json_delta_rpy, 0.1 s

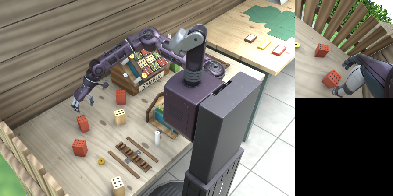R 483 202 148, 0 0 -100, 17 99 0, 59, tips 12 4 105, 20 75 106, 5 75 105, -8 34 55, -18 32 50. Base. Camera -395 676 1076, 52 -52 -67, -71 -70 0

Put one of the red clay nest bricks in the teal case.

{"arm": {"position": {"x": 3.7, "y": 4.5, "z": -12.4}, "rotation": {"roll": -0.1, "pitch": -0.1, "yaw": -1.0}}}
